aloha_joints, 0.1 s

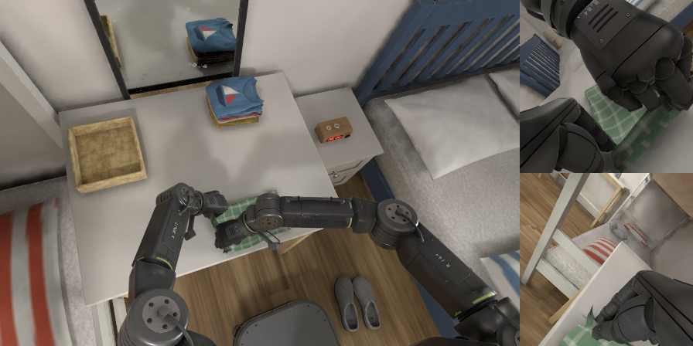R joints 69 0 -88 68 89 -48 -31, 476 179 854, -2 4 -100, -1 100 4, 0, tips 11 31 106, 15 42 105, 6 42 105, -9 36 47, -18 35 43. L joints 92 34 -125 65 -30 52 92, 568 183 853, -2 2 -100, -1 100 2, 0, tips 13 -29 105, 15 -41 105, 6 -39 104, -9 -36 47, -18 -36 43. Torso joints 722. Base. Camera 339 274 1748, 32 -27 -91, -35 -93 15
[1.599, 0.594, -2.189, 1.136, -0.519, 0.899, 1.604, 0.00, 0.013, -0.029, 0.105, 0.015, -0.041, 0.105, 0.006, -0.039, 0.104, -0.009, -0.036, 0.047, -0.018, -0.036, 0.043, 1.201, 0.007, -1.545, 1.182, 1.561, -0.839, -0.535, 0.00, 0.011, 0.031, 0.106, 0.015, 0.042, 0.105, 0.006, 0.042, 0.105, -0.009, 0.036, 0.047, -0.018, 0.035, 0.043, 0.722, 0.000, 0.000, 0.000]

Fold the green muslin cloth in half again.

[1.631, 0.580, -2.204, 1.162, -0.534, 0.893, 1.642, 0.00, 0.015, -0.052, 0.095, 0.017, -0.029, 0.100, 0.004, -0.033, 0.100, -0.009, -0.035, 0.047, -0.018, -0.036, 0.043, 1.201, 0.053, -1.526, 1.239, 1.569, -0.831, -0.535, 0.00, 0.015, 0.059, 0.094, 0.017, 0.029, 0.100, 0.004, 0.032, 0.099, -0.009, 0.036, 0.046, -0.018, 0.035, 0.043, 0.722, 0.000, 0.000, 0.000]
